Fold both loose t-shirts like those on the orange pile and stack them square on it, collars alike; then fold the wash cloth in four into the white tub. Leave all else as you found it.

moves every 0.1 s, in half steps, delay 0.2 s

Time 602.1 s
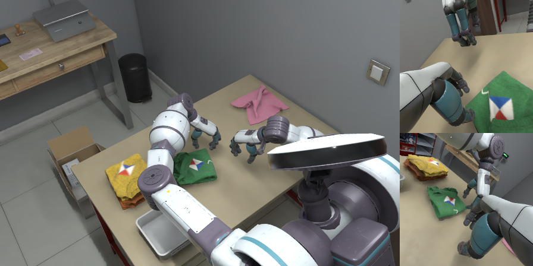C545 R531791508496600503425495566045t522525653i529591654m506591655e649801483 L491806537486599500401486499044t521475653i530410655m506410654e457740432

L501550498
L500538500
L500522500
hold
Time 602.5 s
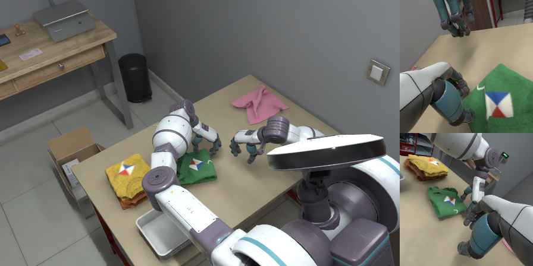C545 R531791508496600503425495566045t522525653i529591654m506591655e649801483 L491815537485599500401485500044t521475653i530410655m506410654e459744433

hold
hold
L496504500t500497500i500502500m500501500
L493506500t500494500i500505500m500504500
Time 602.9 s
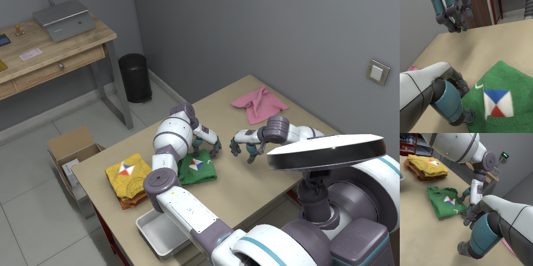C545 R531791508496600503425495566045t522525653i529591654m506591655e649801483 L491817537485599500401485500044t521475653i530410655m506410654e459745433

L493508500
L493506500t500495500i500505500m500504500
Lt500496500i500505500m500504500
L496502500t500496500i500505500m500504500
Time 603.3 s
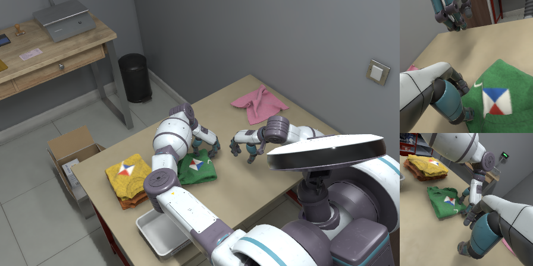C545 R531791508496600503425495566045t522525653i529591654m506591655e649801483 L490819537485599500401485500035t521470653i530414655m506413654e459745433

L496502500t500496500i500505500m500504500
L493502500t500495500i500506500m500504500
Lt500495500i500506500m500504500
L496502500t500495500i500506500m500504501
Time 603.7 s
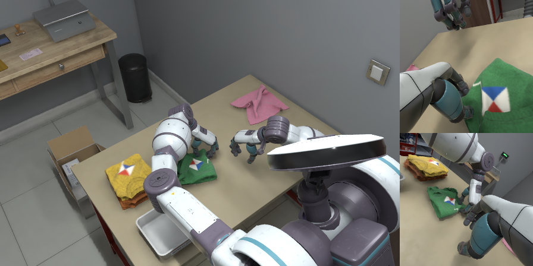C545 R531791508496600503425495566045t522525653i529591654m506591655e649801483 L489819537485599500401485500025t521465653i530420655m506418654e459745433

L496502500t500495499i500507499m500504500
Lt500494499i500507499m500505500
Lt500494500i500507500m500506500
Lm500505500
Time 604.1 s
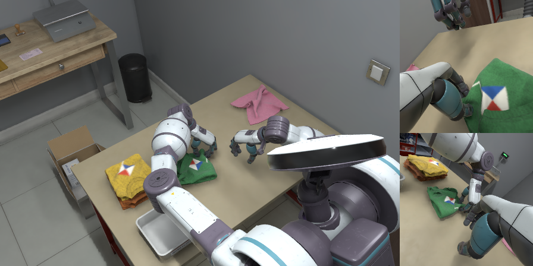C545 R531791508496600503425495566045t522525653i529591654m506591655e649801483 L488818537485599501401485500016t521462653i530427655m506423655e459745433

Lt500499500i500507500m500506500
Lt500500499i500509499m500506499
Li500509498m500507499
Li499508498m500507499
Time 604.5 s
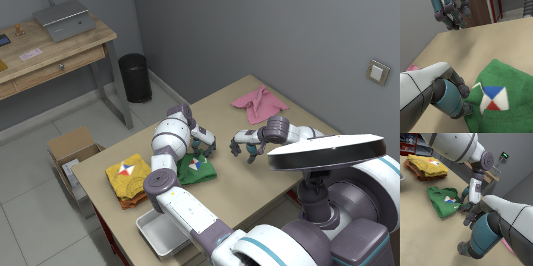C545 R531791508496600503425495566045t522525653i529591654m506591655e649801483 L488818537485599501401485500011t521462654i530432656m506429655e459745433

Li499503499
Lm500506499
Lt500495499i500503499m500503499
Lt501490498i500506498
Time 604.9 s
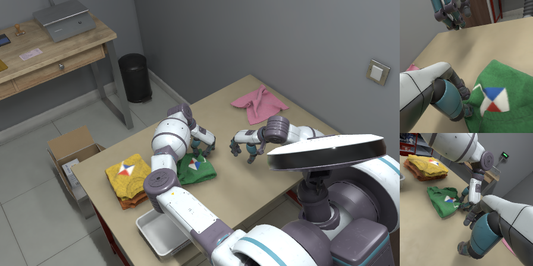C545 R531791508496600503425495566045t522525653i529591654m506591655e649801483 L488818537485599500401485500009t521465654i530435655m506435655e459745433

Lt501484497i500510497m500504498
R498500503 L497504501t502478494i499514495m501506497
R498498515498504499500 L494500506498494499500t503471490i498519492m501509495
R494496529496506500500 L492498514498486499500t503469489i498520491m501511495
R491496543494510499500 L488496521498480499500i500520491
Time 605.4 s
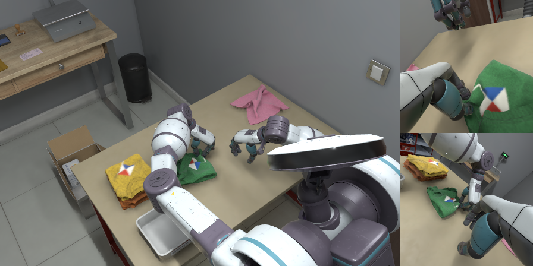C545 R531791509497600503426496567045t522525653i529591654m506591655e649800484 L488818538485599499401485497004t520461653i526437655m506436654e459745433

R488496551494512499500 L486494524498476499500
R484496551494512499500 L482494527497474501500t503469489
R482496550494512499500 L482496527497472501500e508488510
R480500546494514499500 L480498526498470499500m501510495e505490508
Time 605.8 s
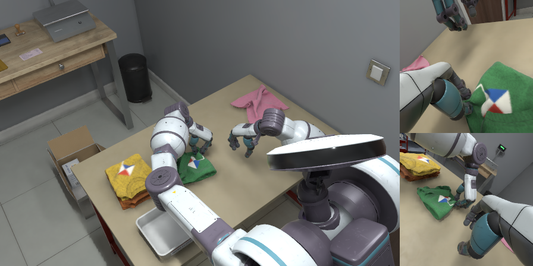C545 R529790518497600498431499572045t522525653i529591654m506591655e643799487 L485817542486599496403485483003t522461654i533439655m506436655e461744435

R480502542493514500500 L478498522498470499500
R479502539495512501500 L477500519498470499500
R482502538495512501500 L477500519498470499500
R480502537495514501500 L477500519498470499500
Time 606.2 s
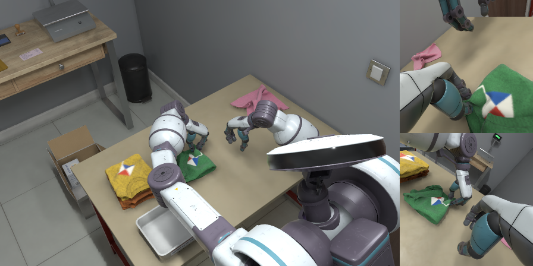C545 R524790528497600493439504579045t522525653i529591654m506591655e636799490 L480817547488599490410485460003t521461654i533439655m506436655e463743436

R478504538495514501500 L475500518498470499500
R475504539496512500500 L474498517498470499500
R474504540496512500500 L473500519498470499500
R469506540495514501500 L471500518499472497500
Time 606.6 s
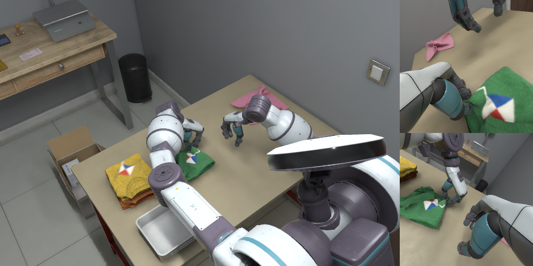C545 R519791536496599488446508584045t522525653i529591654m506591655e629799492 L475816551492599486420485441003t520461654i533439655m506436655e463743436

R465510540495516501500 L472502516499472497500
R459510538496516502500 L468502516499470497500
R453512537496516502500 L466502515499470497500e496492500
R448514537496516502500 L462502513498470499500
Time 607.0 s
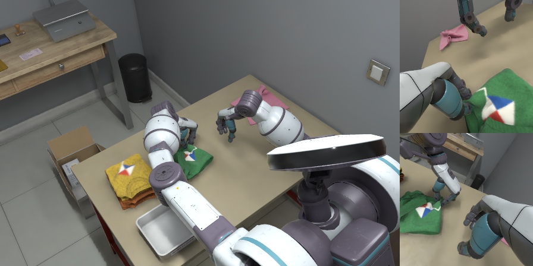C545 R513793543494599485455511588045t522525653i529591654m506591655e619798494 L470817554497599484432486428003t519461653i533439655m506436655e464742437

R446514536496516502500 L462500510498470499500
R447514534496516502500 L464502509499472497500
R448516530496514502500 L467502509499474497500
R455514525498512503500 L472504509498478499500
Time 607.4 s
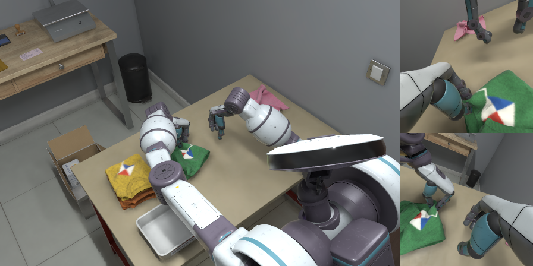C545 R502795550491598482465514593045t522525653i529591654m506591655e607797495 L463817556502598482449485415003t519461653i533439654m506436655e463741437

R463510520499508502500 L478502506500484500500
R479506513501506503500 L486502504500492500500
hold
R500500500502500501500
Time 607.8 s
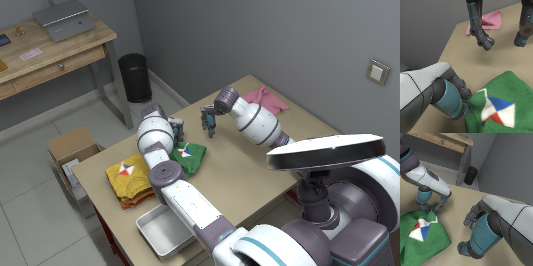C545 R494798554488597480471515594045t522525653i529591654m506591655e599796496 L458817558505598482459485410003t518461653i533439654m506436655e463741437

hold
L500500500
hold
hold
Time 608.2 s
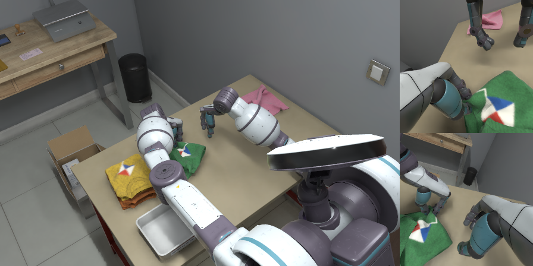C545 R494798554488597481471515594045t522525653i529591654m506591655e599796495 L458817558505598481459485410003t518461653i533439654m506436655e464741437

R490508497500502500500
R479518492500504500500
R472528488500506500500
R470532487500508500500
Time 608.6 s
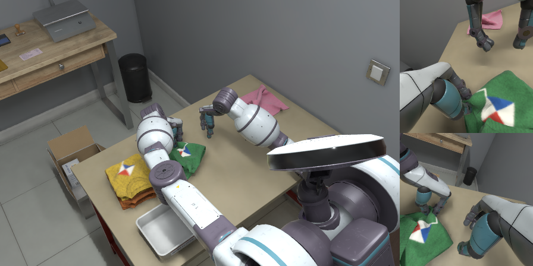C545 R492799554488597481472515595045t522525653i529591654m506591655e598797495 L459817558505598482459485410003t518461653i533439654m506436655e464741437

R473534487499508502500
R476536486499508502500
R481538489500508500500
R485538489500506500500e498512487
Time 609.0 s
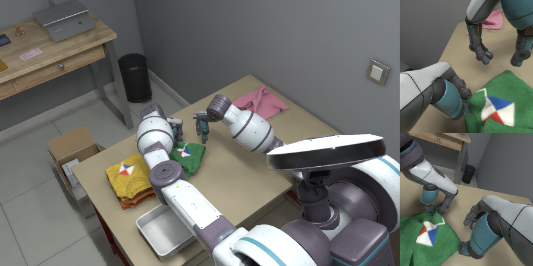C545 R486806551486597481477515596045t522525653i529591654m506591655e594800491 L458817558505598482459485410003t518461653i533439654m506436655e464741437

R489540491502504501500
R492542490
R497538489
R501530491
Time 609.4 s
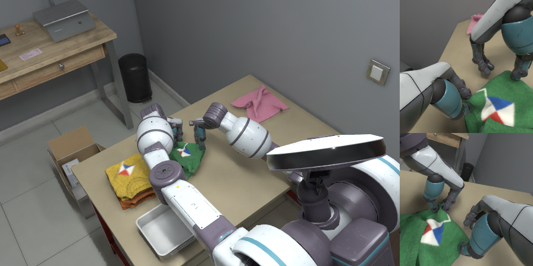C545 R484814549486597482480515597045t522525653i529591654m506591655e594803488 L458817558505598482459485410003t518461653i533439654m506436655e464741437

R500518496
hold
hold
Rt499500500
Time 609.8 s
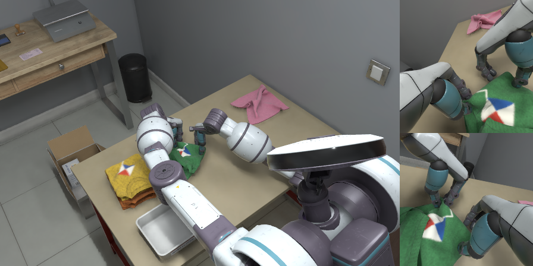C545 R484818548485597482480515597045t522525653i529591654m506591655e595804486 L458817558505598482459485410003t518461653i533439654m506436655e464741437

R501502498t499503500i500499500m500498500
R500502496t500506500i500496500m500495500
R501504494m500495500
R501506494t500505500i500496500m500495500
R501508494t499504500i500496500m500495500
R501506494t499504500i500496500m500495500
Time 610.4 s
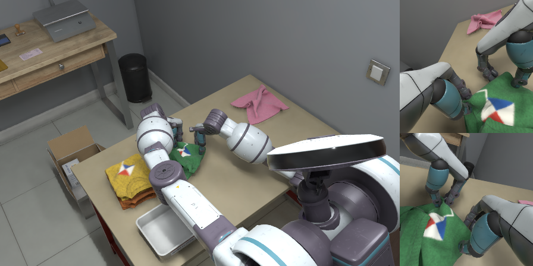C545 R484819547485597482480515597036t522531653i529587654m506586655e596805486 L458817558505598482459485410003t518461653i533439654m506436655e464741437

Rt499504500i500495500m500495500
R500504496t500504500i500495500m500496500
R501504494t499504500i500495500m500496500
Rt499504500i500495500m500496500
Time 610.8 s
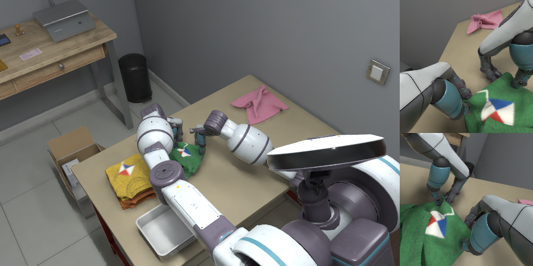C545 R484819546485597483480514597025t522535653i529582655m506580654e596805485 L458817558505598482459485410003t518461653i533439654m506436655e464741437

R502504497t499504500i501495500m500496500
Rt499505500i501495500m500496500
R501502498t499505500i500494500m500495500
Rt499505500i500494500m500495500
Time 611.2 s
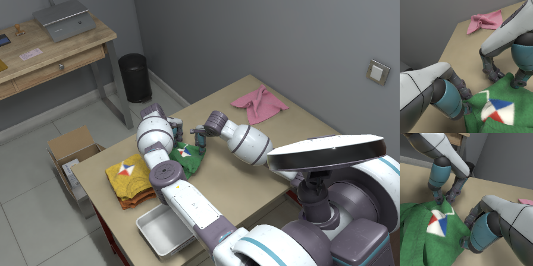C545 R485819545485597482480515597016t522540653i530577655m506575654e596806485 L459817558505598482459485410003t518461653i533439654m506436655e464741437

R500504500t499506499i500493499m500495500
Rt499502499i500492499m500495500
Ri500492499m500494500
Ri500498499m500494499
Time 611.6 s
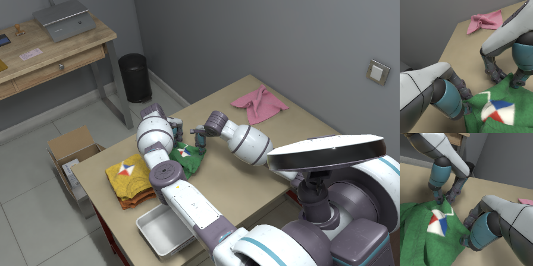C545 R485819545485597482480515597010t522542654i530573655m506571655e596806485 L459817558505598482459485410003t518461653i533439654m506436655e464741437

Rm500493499
Rm500493499
Rt500507498i499493498m500498498
Rt500513496i499489497m500497497
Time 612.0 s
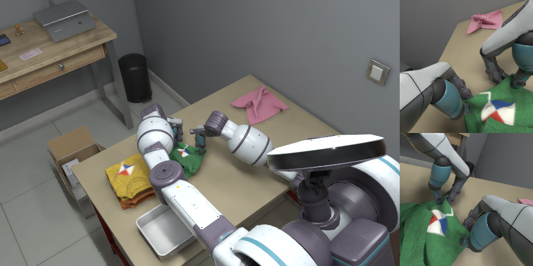C545 R485819545485597482480515597009t522540654i530572655m506566655e596806485 L459817558505598482459485410003t518461653i533439654m506436655e464741437

Rt500517495i499486496m501496497
hold
hold
hold
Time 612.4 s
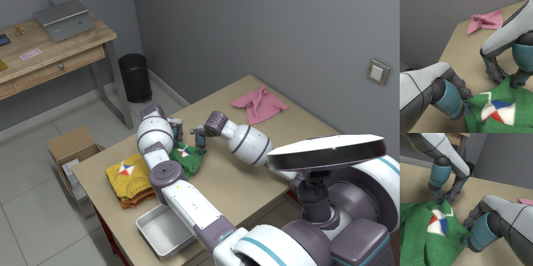C545 R485819545485597482480515597006t522541653i530569655m506566655e596806485 L459817558505598482459485410003t518461653i533439654m506436655e464741437

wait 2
R500492496t502523492i499485494m500492496 L498490496
R498478492501500503500t502528490i499482493m500491496 L498478492503500499500
R497466489504500505500i499482492m500491495 L495466488
R497460485504498505500t503528489 L494462483504502498500
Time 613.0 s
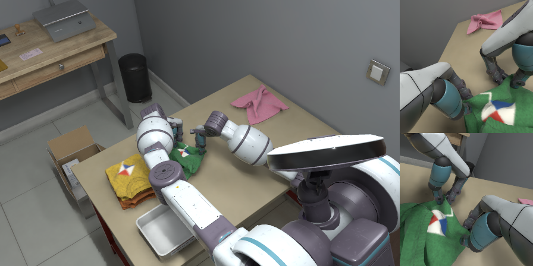C545 R485818544485597482480515597004t522542653i529568655m506566655e596806485 L458816557505598482459485410003t518461653i533439654m506436655e460740435

R498452483504498505500i500481492m501490495 L496454479505502496500e452480467
R498450483504498505500 L495452476505502496500
R498448480504498505500t503528490e501492510 L494448475504502498500
R499448478505496503500 L493448473504500498500
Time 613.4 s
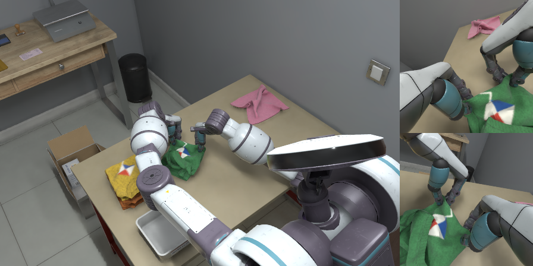C545 R484809541481597485479511597004t521543653i528568655m505565654e596805485 L458808554506599485458488410003t518461653i533439654m506436655e451737428

R499448478506494501500 L492448470505496496500
R499450478504492500500 L493448468505494496500
R497450477504490498500 L494448466505494496500
R500450477504490498500t503528489 L495448465505492496500e455472450
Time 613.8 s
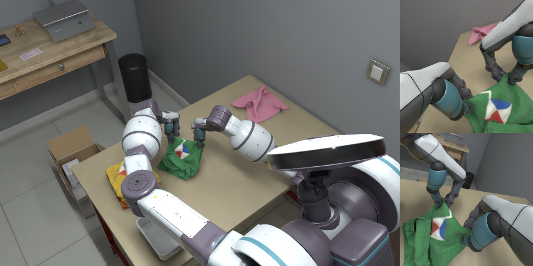C545 R483797537480597489475506597004t521543653i528568655m505566655e595803488 L456796547508599489460493409003t518461653i533439654m506436655e440733418

R500450477504490498500 L495450462504492498500
R502452478504490498500 L495450462504492498500
R500452477504490498500 L495450462505492496500
R501454475505490496500 L496452460505492496500
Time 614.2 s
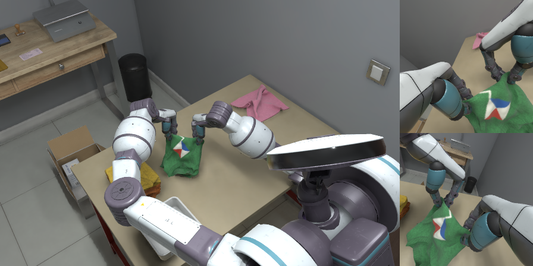C545 R483788533482598491469503595004t521543653i528568655m505566655e593800490 L456787541509599492464496407003t518461653i533439654m506436655e431728408

R499456474506490497500 L496452460504492498500
R498456476505490499500 L496452460504492498500
R500456477503486499500 L497452459504488498500e470470445
R499456478503482499500 L497454459505484499500
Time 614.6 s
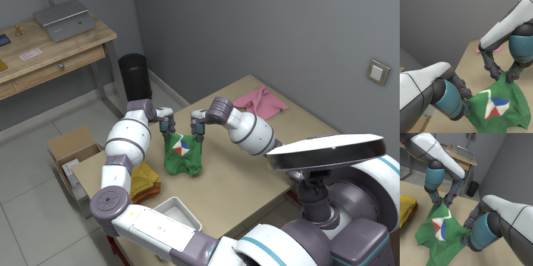C545 R483779528484599494462500593004t522543653i528568655m505566655e590797493 L455778533511599496470499405002t518461653i533439654m506436655e425724397

R499456478504480500500e498478520 L498454457505482499500
R498456476504480500500 L499456455505482499500
R500458477504480500500 L499456455504482500500
R499458478504480500500 L500458456504482500500
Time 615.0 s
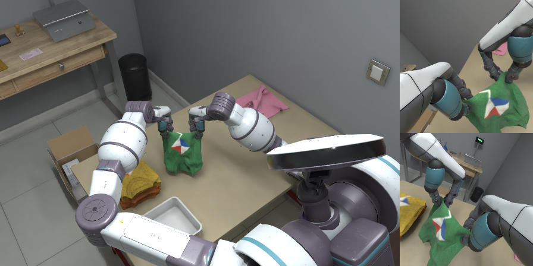C545 R482768522485599495450497586003t522543653i528568655m505566655e589793497 L454767523511599502482504402002t518461653i533439654m506436655e419718385

R499460478504482500500 L500460456503482499500
R499462478504482500500 L500460456503484499500e485472450
R498466480504484500500 L498464460503486499500e488472453
R498470483504484500500 L500468465504486500500
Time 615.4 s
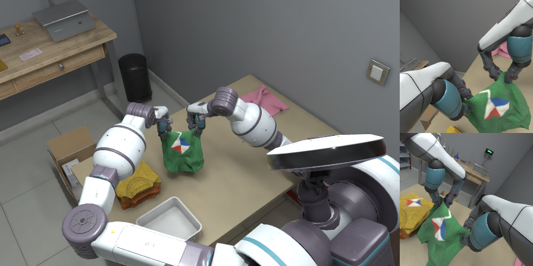C545 R482761518485599496440494580003t523543653i528569655m505565655e588789499 L454760516511599506494507400002t517460653i533439654m506435655e415712374

R499476486503486499500 L499476469503488499500
R499478490502490501500 L501482475503490499500
R499488495500494500500 L499488486
hold
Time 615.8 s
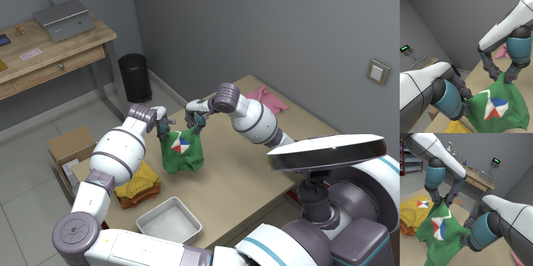C545 R482754515485599498431491572003t523544653i528569655m505565654e586786501 L454754508510599511504510401002t517460653i533439654m506435656e413709367

hold
hold
L500500500
hold
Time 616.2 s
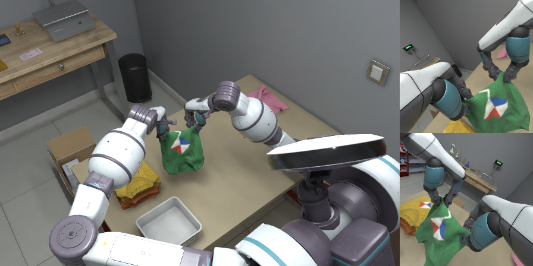C545 R482754514486599498430492571003t523544653i528569655m505565654e586786501 L454753508510599511505510401002t517460653i533439654m506435656e413709366

hold
hold
hold
hold
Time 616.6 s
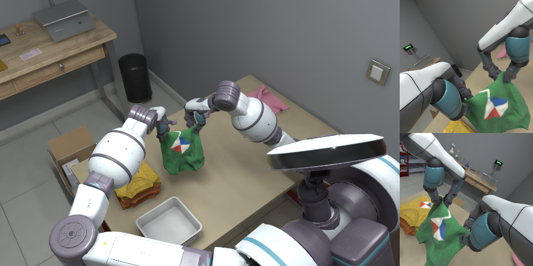C545 R482754514486599498430492571003t523544653i528569655m505565654e586786501 L454753507510599511505510401002t517460653i533439654m506435656e413709366

hold
hold
hold
hold
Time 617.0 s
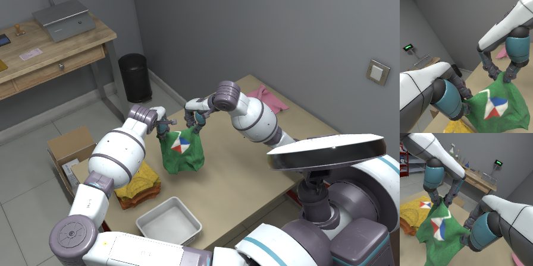C545 R482754514486599498430492571003t523544653i528569655m505565654e586786501 L454753507510599511505510401002t517460653i533439654m506435656e413709366

hold
hold
R494496494500498500500 L493496491500498500500
R487492487500496500500 L488492481500494500500
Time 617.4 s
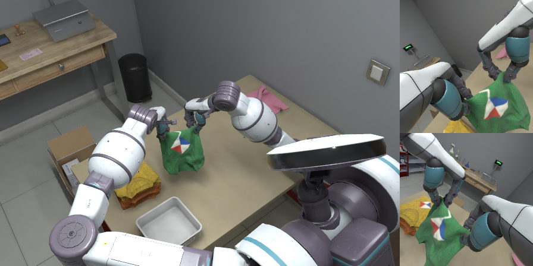C545 R482754514486599498430492571003t523544653i528569655m505565654e586786501 L454753507510599511505510401002t517460653i533439654m506435656e413709366

R481488482500494500500 L481488473500492500500
R475486479500492500500 L479486469500492500500
R472484477500490500500 L474486466500492500500
R470486476500488500500 L473486463498490499500e495492462
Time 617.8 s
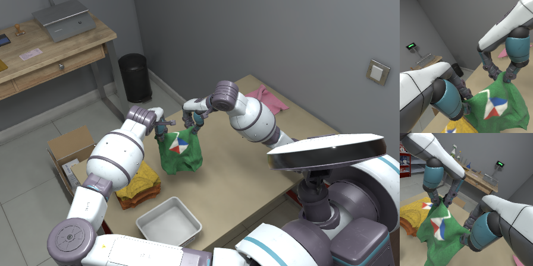C545 R479753512486599497428492569003t523544653i528569655m505565654e582785501 L451751504509599511509510401002t517460653i533439654m506435656e412708361

R470488473500488500500 L471488462498490499500e495490458
R468490472500490500500 L469490461500490500500e497492459
R465488473502490501500 L469488461500490500500e498490457
R465494473500488500500 L469494461500488500500
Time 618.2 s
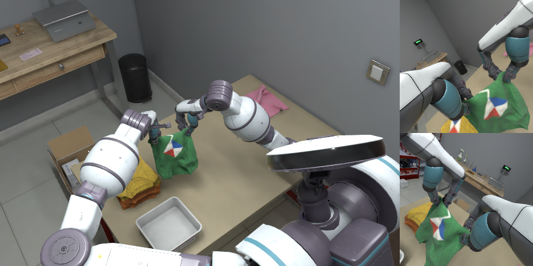C545 R472750506486599496423492563003t524544653i528569655m505565654e575783500 L445749496509599511516510402002t517460653i533439654m506435656e411707352

R465496473499488502500 L466496464500488500500
R465500473499490502500 L466500464498490499500
R464500474500492500500 L466500464498492499500
R462498473498492499500 L465500461498492499500
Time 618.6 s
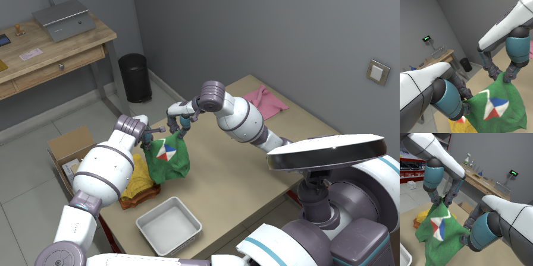C545 R465748501486599495418491557003t524544653i528569655m505565654e570781499 L439748488508599513524510403002t516460653i533439654m506435656e410707344

R460500469498492499500e481482505 L463502460498492499500
R460504469500492500500e491474516 L461502461498492499500
R461504472500492500500e490476513 L464504463497492501500
R461506475497490501500e489476510 L463504464497492501500
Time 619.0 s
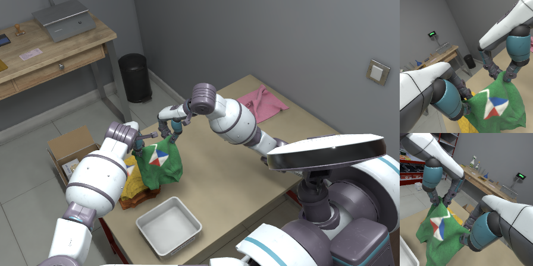C545 R457749494487599494415492552003t524544653i528569655m505565654e565777499 L431748481508599512529509405002t516460653i533439654m506435656e410708335

R461506475497492501500e492472514 L465506465498492499500
R462508478497492501500e490480508 L464506470500492500500
R467512481e487490499 L469512475498494499500
R470516484497494501500e494488503 L470516480498496499500
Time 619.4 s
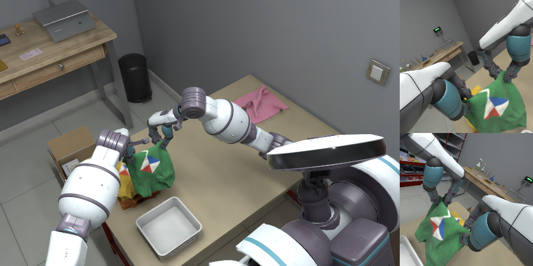C545 R449750489488599492412493548003t525544653i528569655m505564654e562772501 L424749473507599511535508407002t516460653i533439654m506435656e411709328

R474524489498496499500e503484511 L473524487497498498500
R477530496497498498500e505492508 L477530491497498498500
R482534499 L480532495
R485530498497498501500 L483528497498498499500
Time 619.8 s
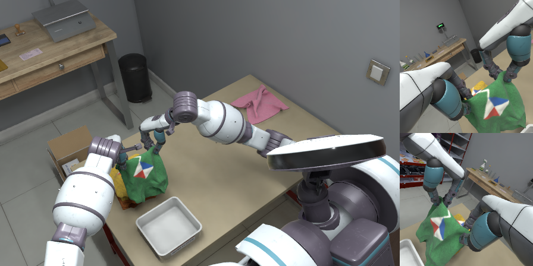C545 R442754486489599491411495545003t525544653i528569655m505564654e561770502 L418753470508599510537506407002t516460653i533439654m506435656e411710325

R491518499 L490516497
hold
R502500501500500500500 L500500500
R503500502
